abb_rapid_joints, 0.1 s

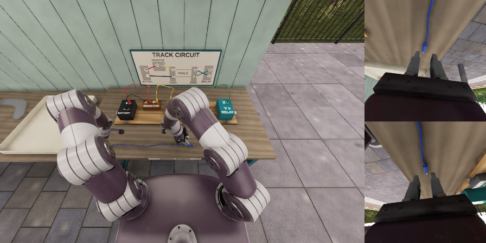R joints -39 47 8 100 -29 44 153, 382 -23 73, 1 -42 -91, 100 0 1, 29. L joints 33 27 39 90 -66 23 120, 377 487 72, 0 42 -91, -100 -1 -1, 29. Torso joints 732. Base. Camera 16 3 779, 59 0 -81, 1 -100 0
T_ROB_R: MoveAbsJ [-39.1,47.1,7.7,100.5,-28.6,44.4,153.0], vmax, fine, tool0;
T_ROB_R: g_MoveTo 29.1;
T_ROB_L: MoveAbsJ [32.7,27.2,39.0,89.7,-66.1,23.0,119.7], vmax, fine, tool0;
T_ROB_L: g_MoveTo 29.1;
Set_torso [732.4];
Set_base [0.0,0.0,0.0];

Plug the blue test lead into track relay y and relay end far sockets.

T_ROB_R: MoveAbsJ [-39.0,47.7,8.0,100.2,-28.9,44.0,153.3], vmax, fine, tool0;
T_ROB_R: g_MoveTo 32.1;
T_ROB_L: MoveAbsJ [33.0,28.0,39.2,88.9,-66.5,22.8,119.8], vmax, fine, tool0;
T_ROB_L: g_MoveTo 32.1;
